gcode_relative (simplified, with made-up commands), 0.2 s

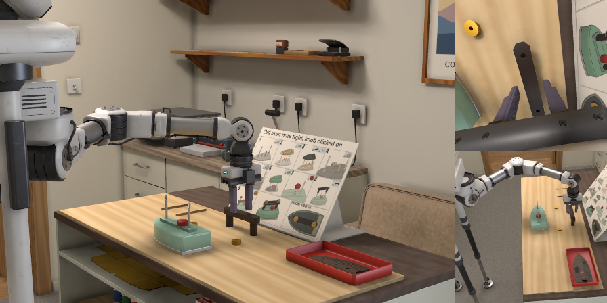R 840 59 80, 0 -1 -100, 100 0 0, 43. Base. Camera -355 -1483 580, 59 79 -17, 80 -60 0

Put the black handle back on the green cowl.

G91 G1 X0.9 Y0.0 Z-10.2
